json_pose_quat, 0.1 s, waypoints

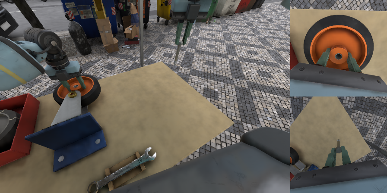R 586 -281 266, 1 0 -100, -26 -97 -1, 18. L 646 193 84, -1 0 -100, -2 -100 0, 52. Base. Camera 215 -22 425, 63 -19 -76, -29 -96 0
{"right": {"position": [0.586, -0.281, 0.266], "rotation": [0.003, -0.991, 0.131, -0.003], "gripper": 0.018}, "left": {"position": [0.646, 0.193, 0.084], "rotation": [0.002, -1.000, 0.008, 0.003], "gripper": 0.052}, "base": [0.000, 0.000, 0.000]}

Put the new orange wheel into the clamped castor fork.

{"right": {"position": [0.585, -0.281, 0.267], "gripper": 0.000}, "left": {"position": [0.644, 0.189, 0.091], "rotation": [0.001, -1.000, 0.009, 0.002], "gripper": 0.042}}
